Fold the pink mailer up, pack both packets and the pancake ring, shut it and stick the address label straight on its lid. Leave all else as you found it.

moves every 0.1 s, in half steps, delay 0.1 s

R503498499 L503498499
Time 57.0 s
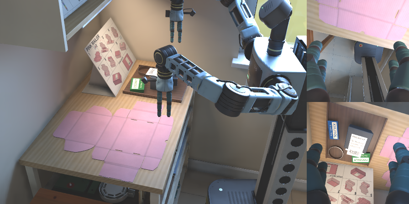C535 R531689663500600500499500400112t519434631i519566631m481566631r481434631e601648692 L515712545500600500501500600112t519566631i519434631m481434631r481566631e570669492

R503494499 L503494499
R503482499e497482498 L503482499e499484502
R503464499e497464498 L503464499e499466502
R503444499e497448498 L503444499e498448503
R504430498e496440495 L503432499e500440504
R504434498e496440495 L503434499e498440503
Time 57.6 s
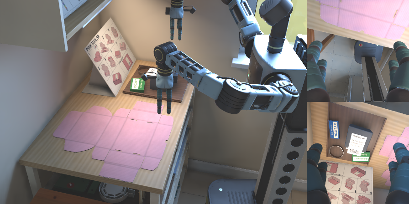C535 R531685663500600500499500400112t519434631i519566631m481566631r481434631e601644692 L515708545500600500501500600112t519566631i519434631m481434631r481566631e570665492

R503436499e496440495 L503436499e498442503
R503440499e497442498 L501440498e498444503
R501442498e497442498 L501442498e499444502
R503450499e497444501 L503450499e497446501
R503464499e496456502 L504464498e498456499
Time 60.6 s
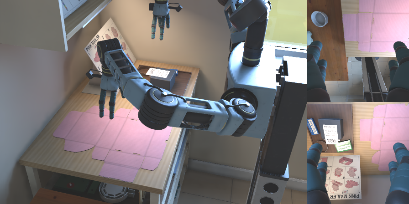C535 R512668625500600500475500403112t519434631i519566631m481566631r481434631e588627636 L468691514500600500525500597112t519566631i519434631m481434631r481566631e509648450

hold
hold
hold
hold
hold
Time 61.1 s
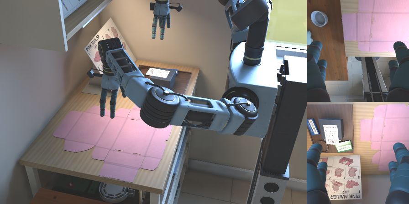C535 R512668625500600500475500403112t519434631i519566631m481566631r481434631e587627636 L468691514500600500525500597112t519566631i519434631m481434631r481566631e509648450

hold
hold
R505498503499500502500
R507496514497500505500
R514496533494498510500e530506512
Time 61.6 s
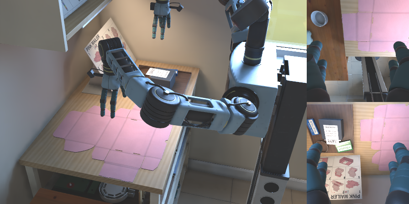C535 R513668626499600499475499403112t519434631i519566631m481566631r481434631e588627637 L469691514500600500525500597112t519566631i519434631m481434631r481566631e509648450

R523494553488496516500e549512517
R534496569482492524500e568522524
R541504581478490531500e582538531
R543514582472484539500e591554537
R537528576468478546500e589574538
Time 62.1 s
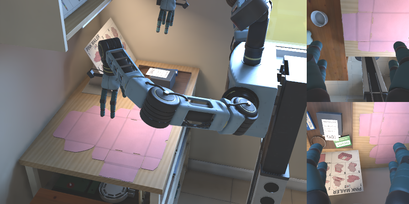C535 R518668639483598486482483403112t519434631i519566631m481566631r481434631e602633642 L469691514500600500525500597112t519566631i519434631m481434631r481566631e509648450

R525542561465470554500e582594538
R507558538467462559500e566614538
R487570509469456563500e543630537
R465586480477448561500e514638533
R451608454487440553500e479634529
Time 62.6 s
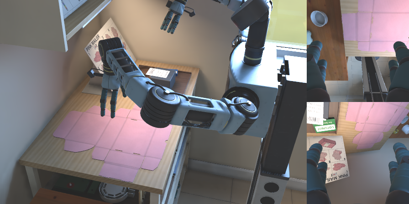C535 R519677647457581460513461409112t519434631i519566631m481566631r481434631e614650649 L469690514500600500525500597112t519566631i519434631m481434631r481566631e509648450

R444632436506432539500e449626520 Le499504502
R445650422524426522500e425616514
R449654417540420509500e406590506
R456648417552418500500e391566499
R460630425560416496500e388542493
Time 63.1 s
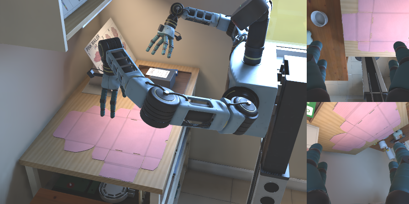C535 R508707633468578446565477428112t519434631i519566631m481566631r481434631e601677653 L469691514500600500525500597112t519566631i519434631m481434631r481566631e509648450

R467606436563420495500e392524488
R470582450563426495500e403508485
R473560464558434494500e409498482
R477540476551446495500e425490483
R484524485540458497500e445488486
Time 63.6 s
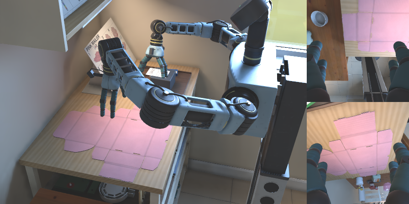C535 R503724624491594468592496460112t519434631i519566631m481566631r481434631e586680651 L469691514500600500525500597112t519566631i519434631m481434631r481566631e509648450

R489512491530472498500e460492489
Re478496493
hold
hold
R503500499502498501500
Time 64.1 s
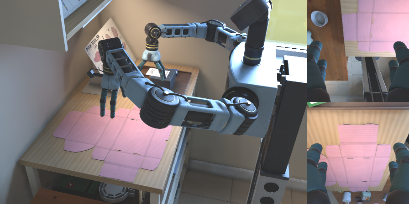C535 R501726623496598483597500475112t519434631i519566631m481566631r481434631e578678649 L469691514500600500525500597112t519566631i519434631m481434631r481566631e509648450

hold
hold
R501502498 L502510494500492500500
R501506498 L502522489503482499500
R501512498 L502538482503468499500
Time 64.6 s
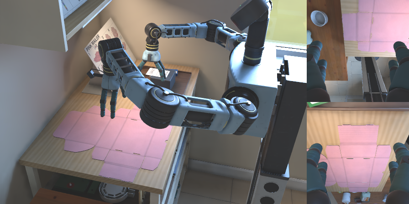C535 R501727624496598483597500476112t519434631i519566631m481566631r481434631e578678649 L469691514500600500523500597112t519566631i519434631m481434631r481566631e509648450

R501516498 L501552477506456499500
R502522497 L502568471507442497500
R502526497 L501582465508430495500
R502530497 L502590463508424495500
R503532499 L501594461509420494500e511530460
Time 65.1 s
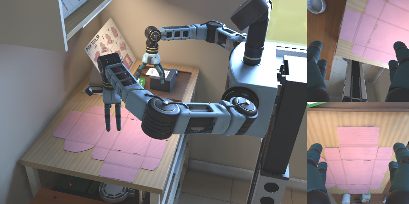C535 R501731623496598483597500476112t519434631i519566631m481566631r481434631e578679649 L468703509501600504488496599112t519566631i519434631m481434631r481566631e510653444

R503534499 L501596461507420493500e513530461
R503532499 L501596461508418491500
R504532498 L501596461506418490500
R504532498 L503596459506418490500
R501532498 L504598460506420490500
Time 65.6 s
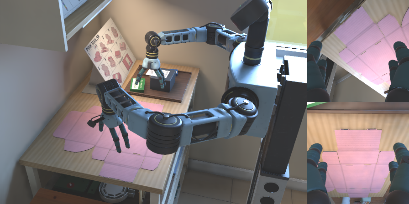C535 R501738623496598483597500476112t519434631i519566631m481566631r481434631e579682648 L468724501503599510433494574112t519566631i519434631m481434631r481566631e513661434

R501532498 L503596462506422490500
R501528498 L501586465506428490500
R503526499 L502574468505436489500
R503520499500502500500 L502558475504450491500
R503514499 L503544481502462494500
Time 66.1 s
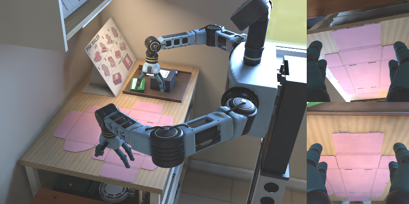C535 R501744623496598483597500476112t519434631i519566631m481566631r481434631e578683648 L468741495504599516406498534112t519566631i519434631m481434631r481566631e515668430

R503508499 L502528489502476497500
hold
L502504497
hold
hold
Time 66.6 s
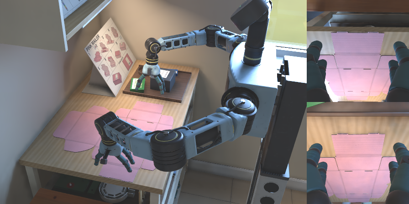C535 R501745623496598483597500475112t519434631i519566631m481566631r481434631e578684648 L468745493504598517403500524112t519566631i519434631m481434631r481566631e516669429

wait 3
R503498499 L503498499
hold
R504498498
L503498499
R503498499
R503498499
hold
R503502499 L503502499
R503514499 L503514499
R503532499 L503532499
R501554498 L503554502
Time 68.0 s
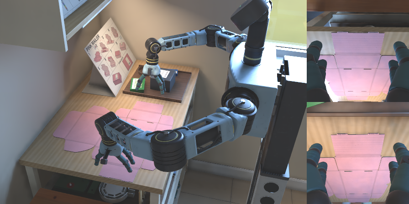C535 R501746623496598483597500475112t519434631i519566631m481566631r481434631e578684648 L469746493504598517403500524112t519566631i519434631m481434631r481566631e516670429

R501570498 L503570502
R502574497 L502574504e486524522
R502570497 L502570504e485522524
R503556495e491516492 L502556504
R503542495e490510494 L503542502
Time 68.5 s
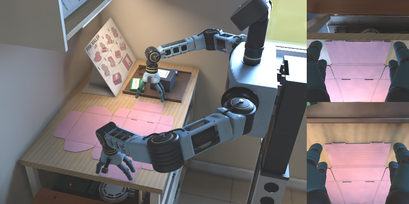C535 R501758623496598483597500475112t519434631i519566631m481566631r481434631e577688646 L469758494504598517403500524112t519566631i519434631m481434631r481566631e514673432

R500526493 L504528505
R501516491 L506518506
R499508490 L505508508
R499504490 L505502508
R500500486 L502500501
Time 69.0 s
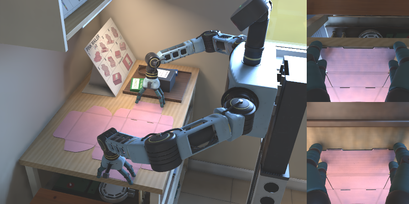C535 R501764622496598483597500475112t519434631i519566631m481566631r481434631e576689645 L469764495504598517403500524112t519566631i519434631m481434631r481566631e513675434

R497500482 L501498491
R496500473 L498498477
R494500465 L496498469
R494500465 L495500466
R497498472 L498500470
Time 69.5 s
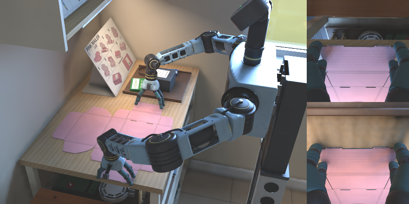C535 R500764618496599483597500475112t519434631i519566631m481566631r481434631e575690645 L469764493504598517403500524112t519566631i519434631m481434631r481566631e513675433

R500498486 L498498477
R502492497 L499490483
R502470504 L500470488
R503444502 L500444496
R500412493 L503412507
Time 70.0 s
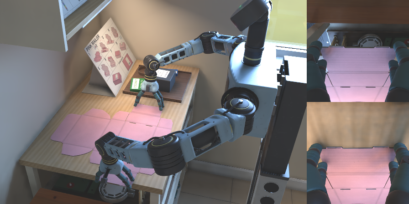C535 R499762615496599483597500475112t519434631i519566631m481566631r481434631e574689645 L468762489504598517403500524112t519566631i519434631m481434631r481566631e516674430

R499392483 L506392516
R496392476 L509394523
R496410476 L509410523
R497440482 L508440517
hold
